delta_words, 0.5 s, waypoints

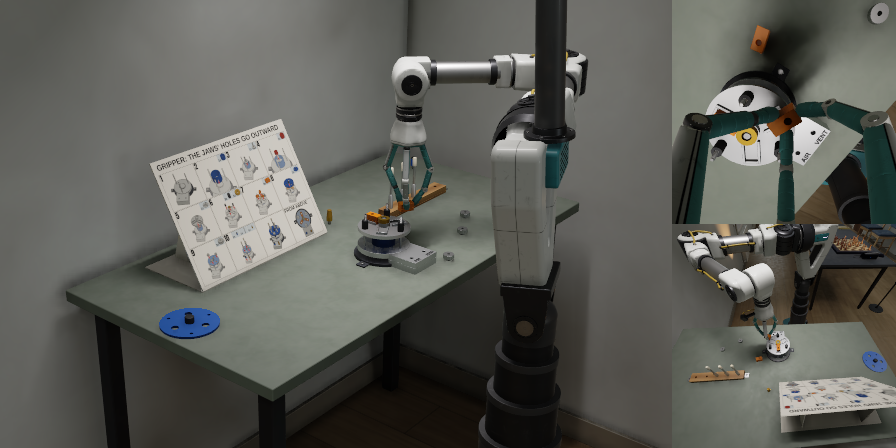R 170 918 2248, 0 100 0, 78 0 -62, 21, tips 0 -13 200, 18 10 200, -13 11 201. Base. Camera 1043, 0 40 92, 100 -1 0

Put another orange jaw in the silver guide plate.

R left 22 down 3 near 16 cw 1 close 15t500507498i497497499m505494498 B500500500
